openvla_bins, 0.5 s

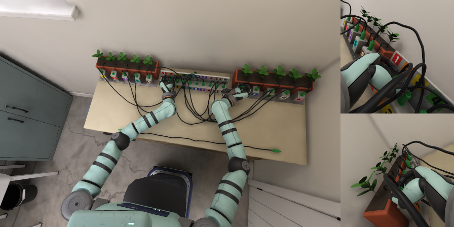R 388 -157 891, 31 -85 42, 95 28 -14, 0, tips 18 34 89, 17 42 90, 5 38 53. L 5 -205 963, 54 -74 40, 84 48 -24, 10, tips 15 -23 91, 15 -56 91, 6 -37 62. Base. Camera 940, -10 -27 -96

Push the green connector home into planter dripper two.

128 127 125 128 128 128 0 128 127 129 128 129 128 128 128 128 128 128 128 128 128 128 32 128 128 128 128 128 128 128 128 128 128 128 128
